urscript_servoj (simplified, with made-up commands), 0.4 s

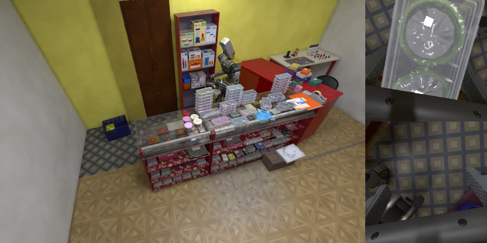R joints -27 9 -10 119 -161 72 -41, 267 -135 747, 25 32 -91, 79 -62 0, 110. L joints -9 10 -24 131 -158 104 -46, 265 74 854, 6 -34 -94, -99 -17 0, 100. Torso joints 474. Base. Camera 1333 2173 2359, -18 -71 -68, -96 28 -5
right: servoj([-0.4711, 0.1628, -0.1830, 2.0689, -2.8184, 1.2498, -0.7116])
right: rq_move(0)
left: servoj([-0.1643, 0.1826, -0.4200, 2.2791, -2.7497, 1.8197, -0.7984])
left: rq_move(24)
set_torso([0.474])
set_base([0.000, 0.000, 0.0000])

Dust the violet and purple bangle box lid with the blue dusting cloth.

right: servoj([-0.4688, 0.1623, -0.1831, 2.0668, -2.8182, 1.2510, -0.7114])
left: servoj([-0.1622, 0.1822, -0.4189, 2.2779, -2.7478, 1.8211, -0.7984])
left: rq_move(39)
set_base([0.003, 0.000, 0.0018])
